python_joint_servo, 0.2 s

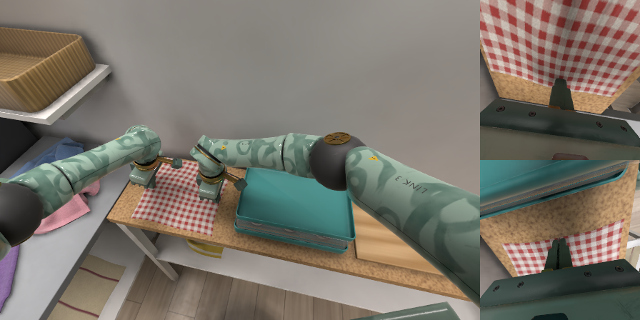R joints 71 -2 -102 53 -125 79 -31, 488 9 13, 0 0 -100, -93 37 0, 2. L joints 66 17 -84 50 84 -87 -47, 570 212 15, 8 19 -98, -93 37 -1, 0. Torso joints 390. Base. Head -8 50. Camera 123 -11 622, 64 -9 -76, -15 -99 0
right.servo_j([1.241, -0.029, -1.788, 0.923, -2.190, 1.379, -0.539])
right.gripper.move(0.002)
left.servo_j([1.149, 0.298, -1.470, 0.878, 1.459, -1.520, -0.822])
left.gripper.move(0.000)
torso.move(0.390)
base.move(0.000, 0.000, 0.000)
head.move(-0.146, 0.872)

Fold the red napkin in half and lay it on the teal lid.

right.servo_j([1.233, -0.034, -1.789, 0.907, -2.188, 1.373, -0.546])
right.gripper.move(0.000)
left.servo_j([1.146, 0.290, -1.470, 0.859, 1.454, -1.507, -0.833])
left.gripper.move(0.003)
